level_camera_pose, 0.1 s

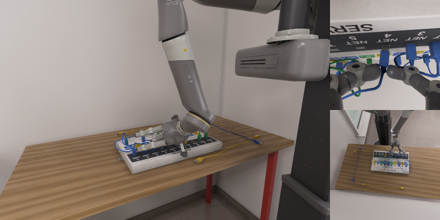R -14 328 780, -45 57 68, -87 -13 -47, 7, tips 0 -18 158, 30 124 157, 0 12 161, -30 124 158. Base. Camera 404, 0 23 97, 100 1 0
R496582445455557568413487453007t500500500i500500500m500500500r500500500 B500500500

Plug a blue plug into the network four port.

R495583444460557572412498453000t500509494m500486492r500502498
